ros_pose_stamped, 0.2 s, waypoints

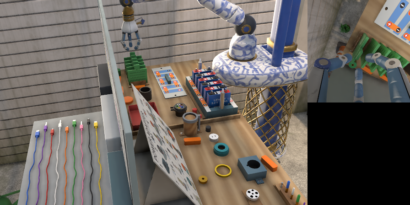R 650 -120 152, 0 0 -100, -1 100 0, 34, tips 0 -25 147, 21 12 147, -21 12 147. Base. Camera 785 1513 838, -12 -83 -54, -98 18 -5
pose: {position: {x: 0.6495, y: -0.1195, z: 0.1516}, orientation: {x: 0.004, y: -1.000, z: 0.001, w: 0.001}}
gripper: {position: 0.0336}
thumb: {thumb_x: 0.0000, thumb_y: -0.0250, thumb_z: 0.1465}
index: {index_x: 0.0213, index_y: 0.0123, index_z: 0.1466}
middle: {middle_x: -0.0214, middle_y: 0.0124, middle_z: 0.1467}
base: {forward: 0.0000, left: 0.0000, turn_left: 0.000}

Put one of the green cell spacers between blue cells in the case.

pose: {position: {x: 0.6476, y: -0.1160, z: 0.1363}, orientation: {x: 0.004, y: -1.000, z: 0.001, w: 0.001}}
thumb: {thumb_x: 0.0000, thumb_y: -0.0247, thumb_z: 0.1466}
index: {index_x: 0.0216, index_y: 0.0125, index_z: 0.1467}
middle: {middle_x: -0.0217, middle_y: 0.0125, middle_z: 0.1468}
base: {forward: -0.0001, left: -0.0001, turn_left: 0.000}
